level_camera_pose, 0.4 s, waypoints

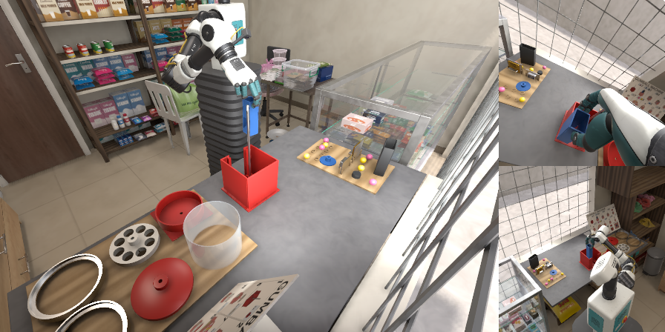R -4 284 722, 14 99 10, 60 0 -80, 39, tips 14 19 124, 23 73 126, 6 73 125, -10 43 56, -22 42 50. Base. Camera 584, -2 61 79, 100 3 0
R499571430514599510560500420039t500500500i500500500m500500500r500500500l500500500 B500500500

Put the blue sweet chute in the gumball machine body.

R497573424520598504518501402024t501517496i499491498m500492498r500499500
